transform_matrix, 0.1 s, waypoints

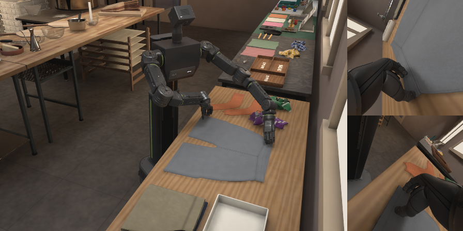R 290 78 837, 0 0 -100, -58 82 0, 44, tips 12 11 104, 18 68 105, 3 68 105, -10 68 102, -23 70 92. L 709 227 838, 25 15 -96, -57 82 -3, 44, tips 12 -11 104, 18 -68 105, 3 -68 105, -10 -68 102, -23 -70 92. Base. Camera 1673 -1028 1836, -74 46 -49, 52 85 1
right matrix: -0.817 -0.576 0.001 0.290 -0.576 0.817 0.002 0.078 -0.002 0.001 -1.000 0.837; gripper: 0.044; thumb: 0.012 0.011 0.104; index: 0.018 0.068 0.105; middle: 0.003 0.068 0.105; ring: -0.010 0.068 0.102; little: -0.023 0.070 0.092
left matrix: -0.781 -0.571 0.254 0.709 -0.552 0.821 0.147 0.227 -0.292 -0.026 -0.956 0.838; gripper: 0.044; thumb: 0.012 -0.011 0.104; index: 0.018 -0.068 0.105; middle: 0.003 -0.068 0.105; ring: -0.010 -0.068 0.102; little: -0.023 -0.070 0.092
base: 0.000 0.000 0.000

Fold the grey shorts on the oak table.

right matrix: -0.819 -0.574 -0.003 0.290 -0.574 0.819 -0.003 0.078 0.005 -0.001 -1.000 0.830; gripper: 0.043; index: 0.018 0.067 0.105
left matrix: -0.773 -0.569 0.281 0.709 -0.551 0.821 0.149 0.228 -0.316 -0.040 -0.948 0.831; gripper: 0.043
